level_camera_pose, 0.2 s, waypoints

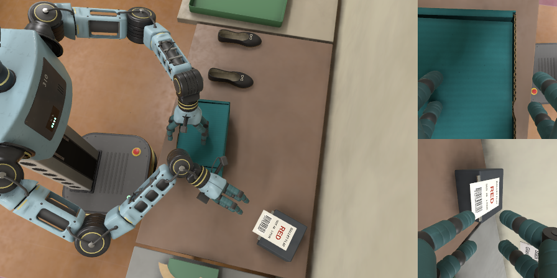R 42 999 155, 72 54 -43, 46 -84 -28, 24, tips 18 -20 131, 19 20 131, -19 20 131, -19 -20 131. L -115 1034 386, -9 93 -36, -99 -5 13, 92, tips 19 54 131, 19 -54 131, -19 -59 131, -19 54 131. Base. Camera 1158, -4 94 34, 100 4 0
R510750289572554457546416472024t500500500i500500500m500500500r500500500 L471758347491593464401495513092t500500500i500500500m500500500r500500500 B500500500

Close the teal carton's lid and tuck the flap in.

R514760287576547455540412476024 L471760346488593464401493513092i500500501m500517503
